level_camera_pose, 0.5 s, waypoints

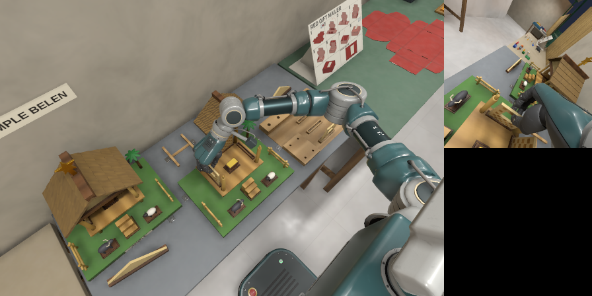R -57 734 362, -3 100 0, -74 -2 -67, 1, tips 15 37 124, 24 53 125, 6 53 125, -10 40 61, -20 39 54. Base. Camera 897, -2 86 51, 100 2 0
R486684340497600500426498433001t500500500i500500500m500500500r500500500l500500500 B500500500

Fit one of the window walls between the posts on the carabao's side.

R486682340498600500426498433013t500493500i500508500m500508500r500500501l500501500
